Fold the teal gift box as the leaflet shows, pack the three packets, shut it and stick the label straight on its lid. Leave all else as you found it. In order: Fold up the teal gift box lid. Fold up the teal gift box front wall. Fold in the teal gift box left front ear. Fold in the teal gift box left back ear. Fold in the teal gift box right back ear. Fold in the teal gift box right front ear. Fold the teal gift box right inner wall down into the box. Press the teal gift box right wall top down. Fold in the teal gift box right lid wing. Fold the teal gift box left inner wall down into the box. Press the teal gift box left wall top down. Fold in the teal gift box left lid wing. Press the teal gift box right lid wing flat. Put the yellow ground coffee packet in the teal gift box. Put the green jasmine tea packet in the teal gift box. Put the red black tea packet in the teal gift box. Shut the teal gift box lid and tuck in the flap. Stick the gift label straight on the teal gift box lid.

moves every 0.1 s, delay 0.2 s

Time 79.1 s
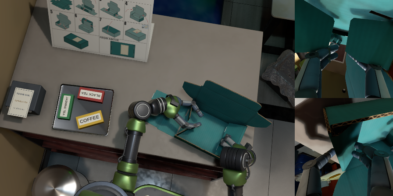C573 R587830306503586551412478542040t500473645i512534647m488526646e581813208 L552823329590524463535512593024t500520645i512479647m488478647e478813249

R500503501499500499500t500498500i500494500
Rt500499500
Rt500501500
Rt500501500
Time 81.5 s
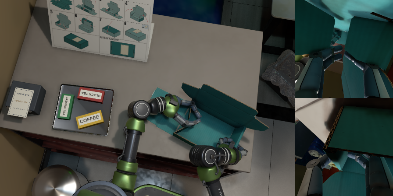C573 R587832305538582542411521540019t500484643i512524646m488516644e580813211 L551824329590523463535511593006t500511643i512488645m488488645e478813250

R509503496497501496500 Lm500497501
R509503496t500511495i500478493m500488496 Lt500504501i500496501
Rt500509496m500487496 Lt500504501
Rm500487495
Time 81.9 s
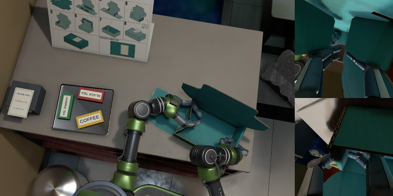C573 R588832304540582541411523539016t500487642i512524646m488516644e580813211 L552824329590523463535512593012t500514644i512486646m488484646e478813249

Lt500504501m500499500
R506502498t500506497
Rt500505498i500483494
Rt500507498i500482494m500486496
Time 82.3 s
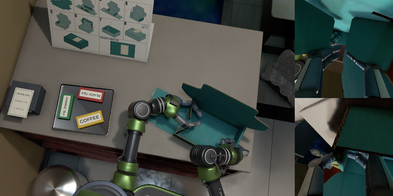C573 R589832304541582540412525540009t500491641i512520645m488514643e580813211 L552824329590523463535512593015t500515645i512484646m488483646e478813249

hold
R504502498m500486495
R503503498
R503505499i500482493
R502507499500501501500
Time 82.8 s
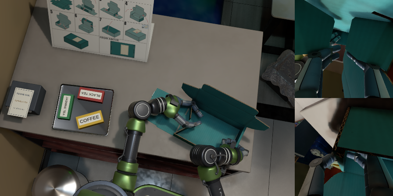C573 R589832304542582540412526540005t500492641i512517645m488512644e580813211 L552824329590523463535512593016t500516645i512484646m488482646e478813249

R502509499500502503500
R502511499501502505500
R503511499501503506500t500509496i500485495m500489496
R503512499501502507500i500487496
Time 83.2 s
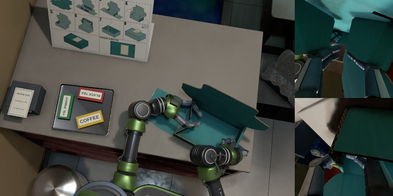C573 R589833304540582540412523541005t500490642i512515644m488510643e580813211 L552824329590523463535512593016t500516645i512484646m488482646e478813249

R503511499500502507500
R503510499500502506500t500512494m500493498
R503508499501502506500t500510495i500490497m500494499
R503507499502501506500t500508496i500492498m500495499
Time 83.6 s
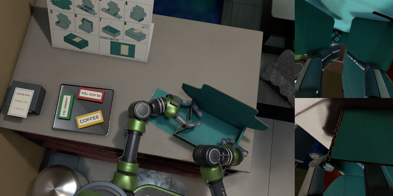C573 R589835304535584541411515544004t500490642i512513644m488510642e580813211 L552824329590523463535512593016t500516645i512484646m488482646e478813249

R503506499502501506500t500504498i500496499m500497499
R503504499501500506500t500499500i500499500m500499499
R503503500501500505500t500498501i500501500m500500499
R502501500501500505500t500499501i500499500m500498499
